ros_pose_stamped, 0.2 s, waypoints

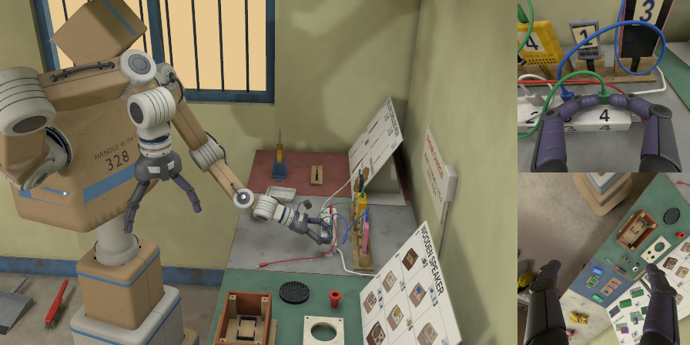R 341 -261 1251, 0 0 -100, 64 77 0, 126, tips 0 -74 146, 0 74 147. L 559 365 842, 89 25 -39, 26 -96 -1, 10, tips 0 14 129, 0 -13 130. Base. Camera 858 -1057 1854, -32 82 -48, 93 36 -1
right_pose: {position: {x: 0.3414, y: -0.2611, z: 1.2509}, orientation: {x: -0.342, y: -0.940, z: -0.001, w: 0.000}}
right_gripper: {position: 0.1261}
right_thumb: {thumb_x: 0.0000, thumb_y: -0.0744, thumb_z: 0.1461}
right_index: {index_x: 0.0000, index_y: 0.0737, index_z: 0.1467}
left_pose: {position: {x: 0.5586, y: 0.3650, z: 0.8415}, orientation: {x: -0.828, y: -0.108, z: -0.545, w: 0.077}}
left_gripper: {position: 0.0104}
left_thumb: {thumb_x: 0.0000, thumb_y: 0.0143, thumb_z: 0.1294}
left_index: {index_x: 0.0000, index_y: -0.0128, index_z: 0.1301}
base: {forward: 0.0000, left: 0.0000, turn_left: 0.000}

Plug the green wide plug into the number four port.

right_pose: {position: {x: 0.3422, y: -0.2604, z: 1.2509}, orientation: {x: -0.342, y: -0.940, z: 0.000, w: 0.000}}
right_index: {index_x: 0.0000, index_y: 0.0736, index_z: 0.1468}
left_pose: {position: {x: 0.5586, y: 0.3645, z: 0.8407}, orientation: {x: -0.828, y: -0.108, z: -0.545, w: 0.077}}
left_gripper: {position: 0.0000}
left_thumb: {thumb_x: 0.0000, thumb_y: 0.0113, thumb_z: 0.1274}
left_index: {index_x: 0.0000, index_y: -0.0078, index_z: 0.1261}
base: {forward: 0.0001, left: 0.0000, turn_left: 0.000}
